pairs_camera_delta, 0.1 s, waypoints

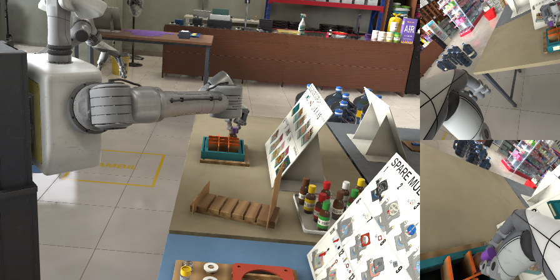R 96 -38 1915, -7 94 33, 73 -17 66, 6, tips 16 36 134, 17 68 135, 7 49 67, -11 47 60. L -408 -263 1962, -8 95 32, -79 14 -60, 104, tips 9 10 133, 25 -112 135, 7 -113 135, -11 -113 131. Base. Camera 655, 7 -94 -32

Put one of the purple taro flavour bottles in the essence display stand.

R: position x=+0 y=+3 z=+1 rotation rx=-0.3 ry=+0.1 rz=-0.2 grip=+1 thumb thumb_x=+0 thumb_y=-1 thumb_z=+0 index index_x=+0 index_y=+1 index_z=+0 middle middle_x=+0 middle_y=+0 middle_z=+0 ring ring_x=+0 ring_y=+0 ring_z=+0 | L: position x=+0 y=+0 z=+0 rotation rx=+0.1 ry=+0.0 rz=+0.0 | base forward=+0 left=+0 turn_left=+0.0
